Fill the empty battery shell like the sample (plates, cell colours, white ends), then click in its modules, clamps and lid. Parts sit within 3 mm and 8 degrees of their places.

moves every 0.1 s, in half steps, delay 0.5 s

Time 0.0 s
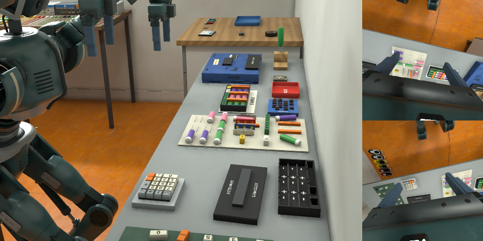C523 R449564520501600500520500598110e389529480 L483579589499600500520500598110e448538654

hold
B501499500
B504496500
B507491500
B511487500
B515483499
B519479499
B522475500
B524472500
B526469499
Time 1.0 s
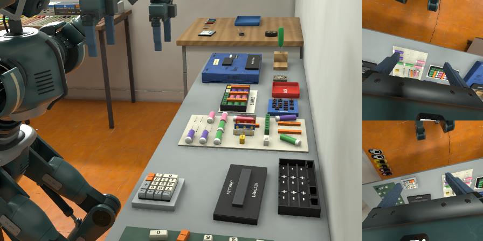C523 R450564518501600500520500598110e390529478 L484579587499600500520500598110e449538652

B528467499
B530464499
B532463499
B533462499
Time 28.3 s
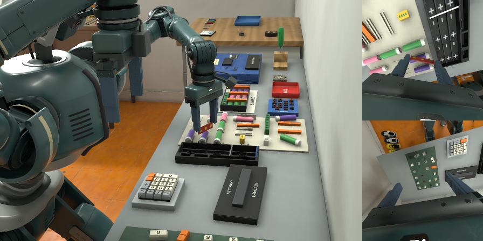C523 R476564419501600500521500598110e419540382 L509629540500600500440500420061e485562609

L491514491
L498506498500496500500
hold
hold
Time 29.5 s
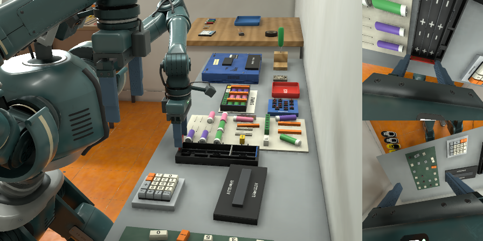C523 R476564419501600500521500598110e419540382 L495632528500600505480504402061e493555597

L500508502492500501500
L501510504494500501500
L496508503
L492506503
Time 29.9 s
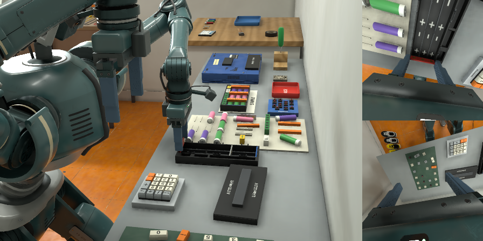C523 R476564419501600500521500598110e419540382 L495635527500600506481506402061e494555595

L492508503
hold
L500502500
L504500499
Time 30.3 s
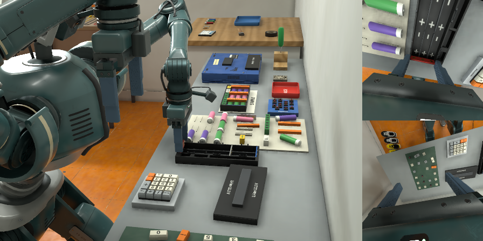C523 R476564419501600500521500598110e419540382 L495636528500600501480501402061e493557599

hold
hold
hold
hold
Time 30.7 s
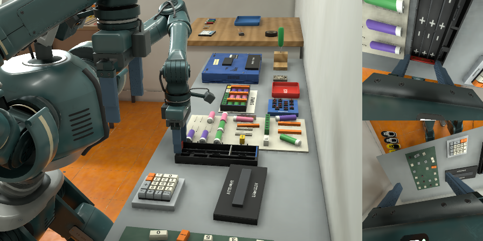C523 R476564419501600500521500598110e419540382 L494637528500600500480500402061e493558599

L500500500500500500510
hold
hold
hold
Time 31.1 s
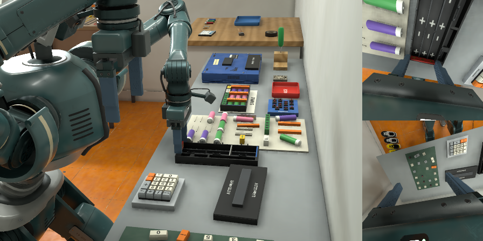C523 R476564419501600500521500598110e419540382 L495637528499600501480500402061e493558599

L503490504500498500500
L509470509500492500500
L526466525500478500500
L547480548500462500500
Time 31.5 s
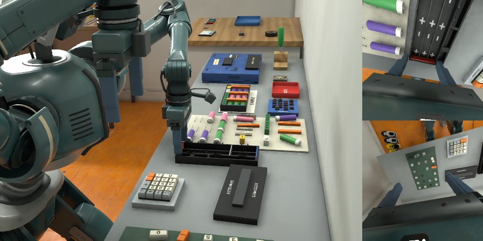C523 R476564419501600500521500598110e419540382 L495637528499600501480500402071e493558599

L561494564500448500500
L566500569500444500500e465542551
L570500571500442498500
L571500573502442500500
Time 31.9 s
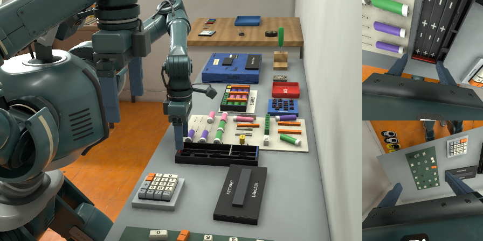C523 R476564419501600500521500598110e419540382 L496633529499600500485500401071e492558600

L571498573502440500500e480534527
L570500571502442500500
L570500571502442500500
L570500571502442498500
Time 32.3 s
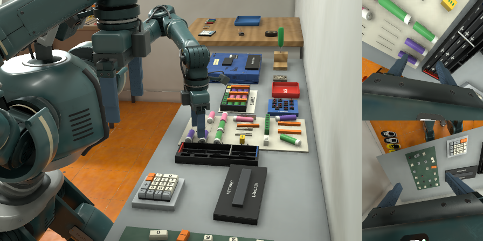C523 R476564419501600500521500598110e419540382 L509632543499600500522500403071e484564611

L569500571500440498500
L569500571500442500500
L566500568502446500500
L559500558502452500500
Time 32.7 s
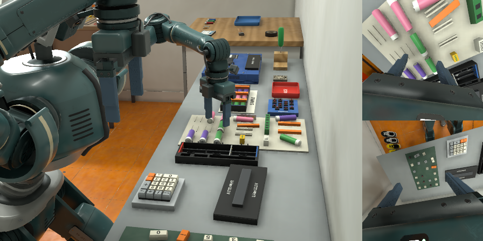C523 R476564419501600500521500598110e419540382 L526632560499600500566501425071e479571618

L545500546500462498500
L532504530500474498500
L518506516502486500500
L507504507502494500500
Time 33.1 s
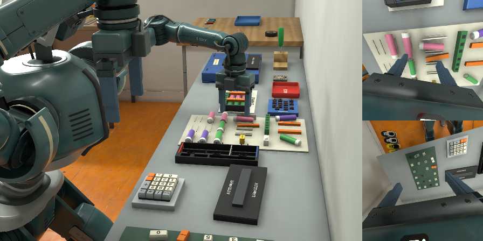C523 R476564419501600500521500598110e419540382 L540632576499600500591501459071e479573618

hold
hold
hold
L500508500
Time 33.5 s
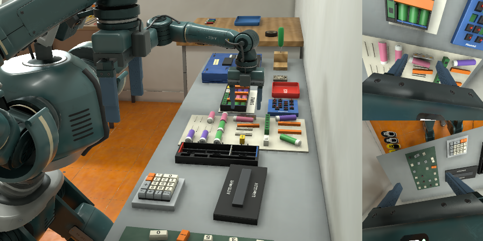C523 R476564419501600500521500598110e419540382 L548632583499600500598501479071e481573617

L500518500
L500524500
L500522500
L500516500
L500510500500500498460
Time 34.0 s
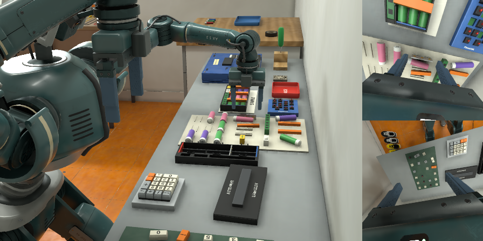C523 R476564419501600500521500598110e419540382 L548632583499600501598501480071e481573616

L502504500500500498460
L500500500500500500460
L500500500500500500460
L500496500500500500490
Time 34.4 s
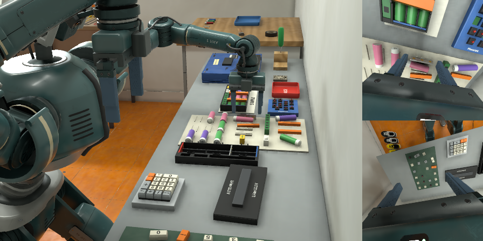C523 R476564419501600500521500598110e419540382 L548637583499600501598501480071e481574616

L500476500500500500490
L497456494500504500490
L484454472500522500500
L468466446500542500500
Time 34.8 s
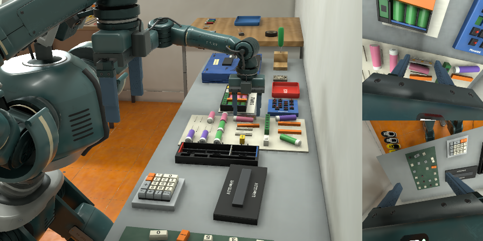C523 R476564419501600500521500598110e419540382 L548638583500600501598500480062e481575617

L458482427500554500500
L452496420500560502500
L450500420500560502500
L450502420500562500500
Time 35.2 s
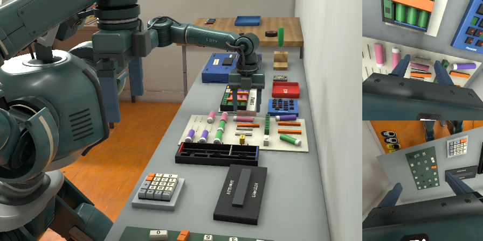C523 R476564419501600500521500598110e419540382 L547632582500600501597500477061e481573617

L450500418498562500500
L452500418498562502500e525484474
L452500420500562500500e526478470
L452502420500562500500e530478466
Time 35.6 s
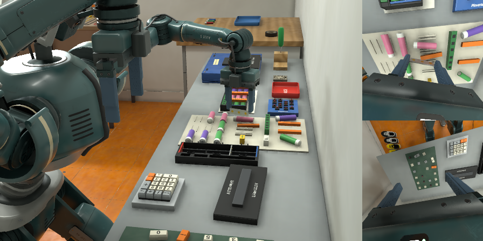C523 R476564419501600500521500598110e419540382 L540629569500600501584500445061e481572616

L452500420498560500500
L453500422500560502500
L458500429500554502500
L463502440500546502500
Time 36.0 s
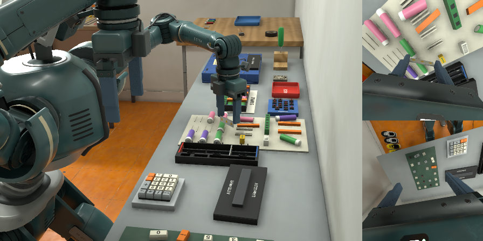C523 R476564419501600500521500598110e419540382 L529629551500600500550500414061e485570612

L474510457498532500500
L486518474498518500500
L494514489
L498506498500502500500
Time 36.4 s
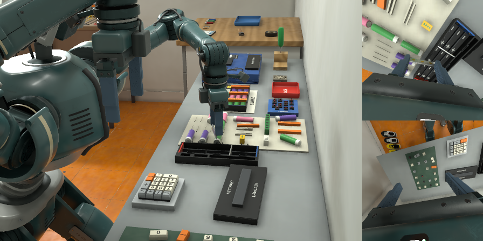C523 R476564419501600500521500598110e419540382 L519629534500600501506501400061e493565604

hold
hold
L504504499506500499500
L506510501512500496500
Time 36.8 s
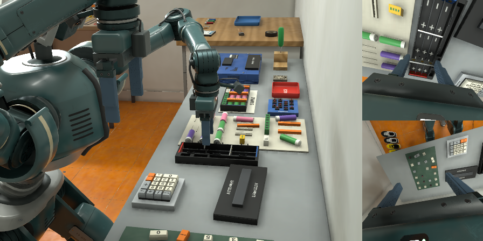C523 R476564419501600500521500598110e419540382 L513631524500600500481500402061e498565597

L504514501
L500514500
L497508496
L499504494e501492494
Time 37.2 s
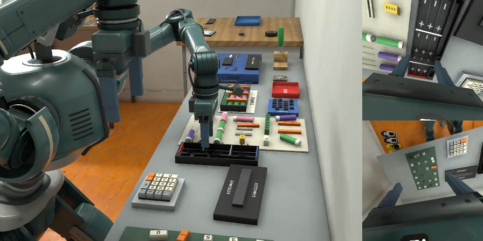C523 R476564419501600500521500598110e419540382 L513632524500600501480501402061e498565596

L499506496495502497500
L500504500491502491500
L498508502488500489500
L499510504490500489500
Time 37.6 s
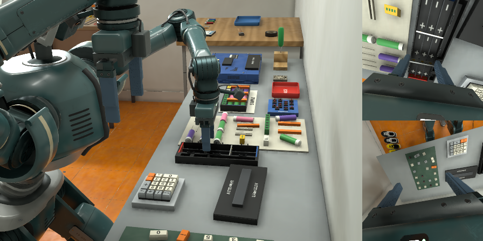C523 R476564419501600500521500598110e419540382 L514634524501600505480506402061e500565594

L494508503
L492506503
L494506503503500508500
L500504502504500514500
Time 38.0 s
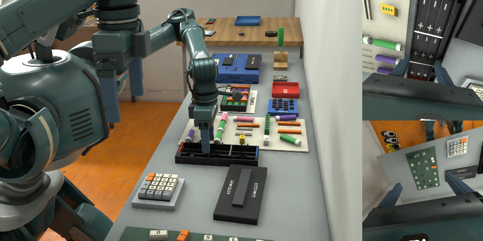C523 R476564419501600500521500598110e419540382 L513635524504600502479503402061e499565595

L502502500504500514500
L504502499501500510500
hold
hold
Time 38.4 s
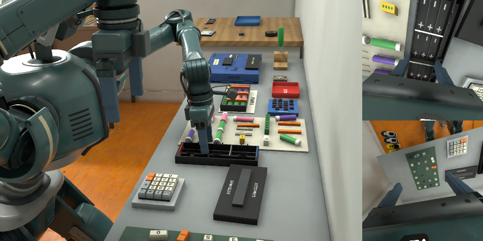C523 R476564419501600500521500598110e419540382 L512637524509600498479500402061e497566598

hold
hold
hold
hold
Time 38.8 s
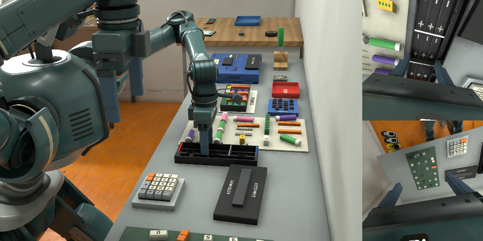C523 R476564419501600500521500598110e419540382 L513637524500600500480500402061e499567596

hold
hold
hold
hold
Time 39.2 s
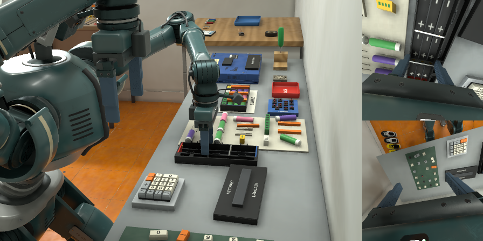C523 R476564419501600500521500598110e419540382 L513637524500600500479500402061e499567596

hold
hold
hold
hold
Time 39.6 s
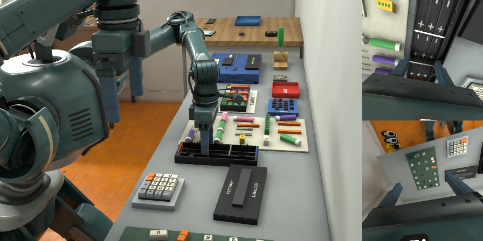C523 R476564419501600500521500598110e419540382 L513637524500600500479500402061e498567596

hold
hold
hold
hold
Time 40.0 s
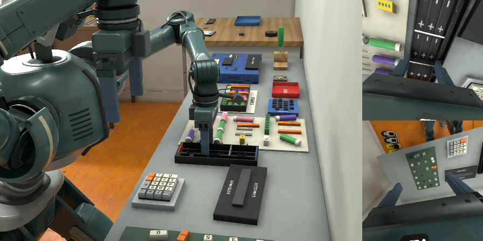C523 R476564419501600500521500598110e419540382 L513637524500600500479500402061e499567596

hold
hold
hold
hold
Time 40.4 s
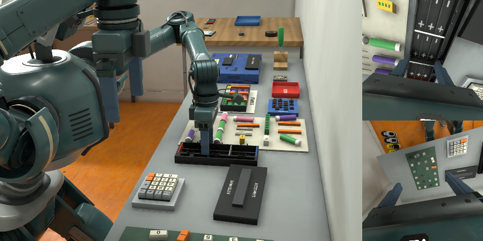C523 R476564419501600500521500598110e419540382 L513637524500600500479500402061e499567596

hold
hold
L502500500500500500510
hold
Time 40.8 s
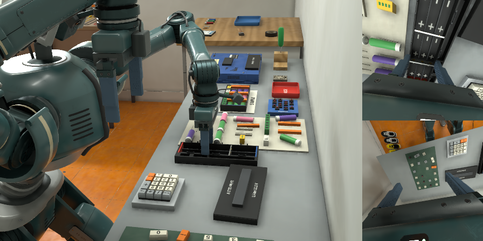C523 R476564419501600500521500598110e419540382 L513637524500600500479500402061e499567596

hold
hold
L498496500500502500460
L501480506500508500460
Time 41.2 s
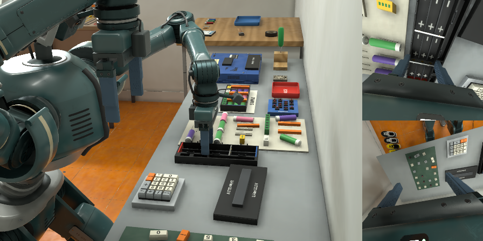C523 R476564419501600500521500598110e419540382 L513637524500600500479500402061e499567596

L506464517500520500460
L514472540500544500468
L518488558502566500500
L524498567500576500500
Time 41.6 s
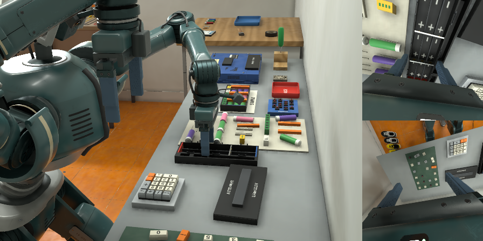C523 R476564419501600500521500598110e419540382 L513637524500600500479500402071e498567596

L524500571500582500500e459518550
L524500571500584500500
L524498569502584498500
L524500571502582500500
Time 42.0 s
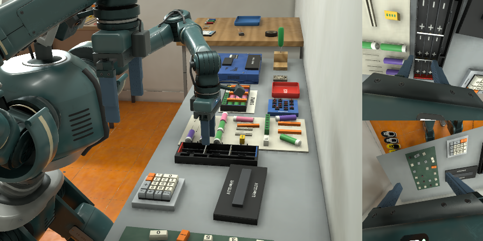C523 R476564419501600500521500598110e419540382 L514632528500600500463500407041e495567601

L522502570502580500500
L521502562500574500500
L517502552500562500500
L513512537502542500500
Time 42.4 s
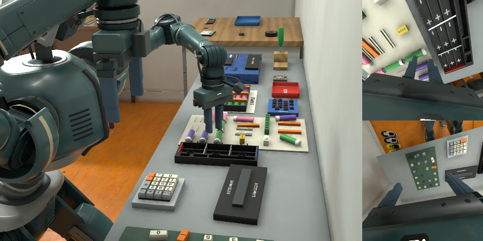C523 R476564419501600500521500598110e419540382 L519632543499600499418499443027e487571611

L507518521502526500500
L503514508
hold
L500500500500500500500
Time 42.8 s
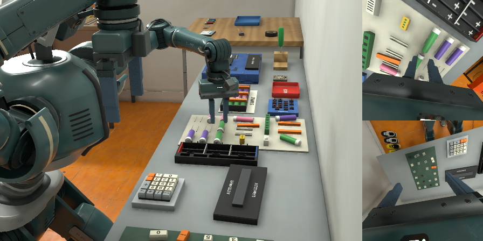C523 R476564419501600500521500598110e419540382 L524632559499600499400499503027e478577619

hold
hold
L500508500
L498518500
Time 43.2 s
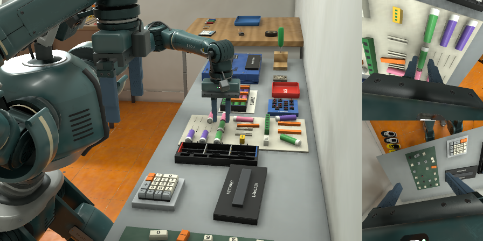C523 R476564419501600500521500598110e419540382 L526635563499600500402499520027e477579620

L498524500
L500520500
L500516500
L500510500500502500473
hold
L500500500500500500500
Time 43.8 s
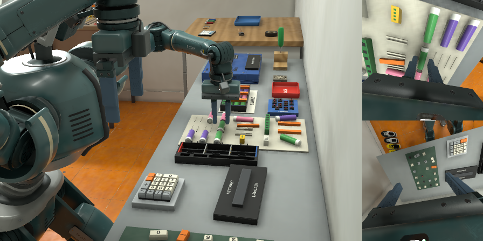C523 R476564419501600500521500598110e419540382 L525637563499600500402499520027e477579620

hold
L500496500
L502474498500502500500e498486500
L503452492500508500500
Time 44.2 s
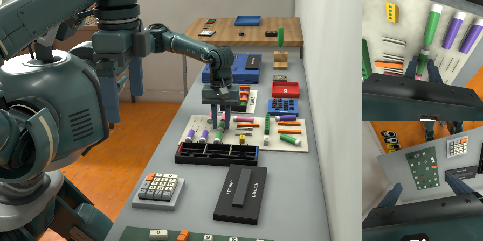C523 R476564419501600500521500598110e419540382 L525640563499600500402499520023e477580620

L507454467500534500500
L514470440500560500500
L519486423500576500500
L521494416500582500500
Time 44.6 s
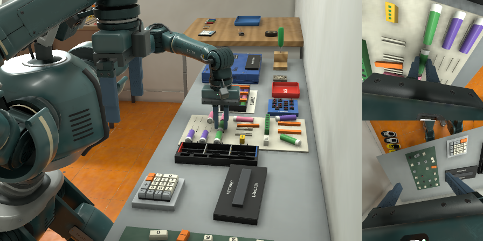C523 R476564419501600500521500598110e419540382 L525640563499600500402499520017e477580620

L521500418500584500500e556478440
L521500416500586500500
L521500418500584500500
L519500419500582500500
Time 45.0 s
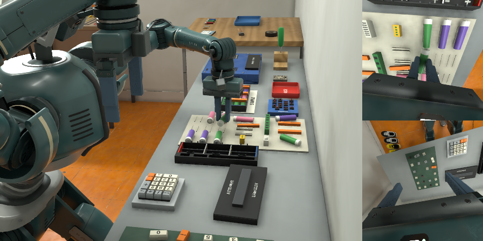C523 R476564419501600500521500598110e419540382 L527631557499600500410499543017e482575616

L518500425498578500500
L515502435498568500500
L512510454500548500500e522496457
L508518471500530498500e514500472
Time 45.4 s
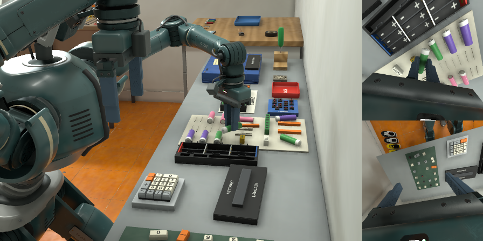C523 R476564419501600500521500598110e419540382 L532631539499600501452499588017e495571603

L504514487
L502506498500504500500
hold
hold
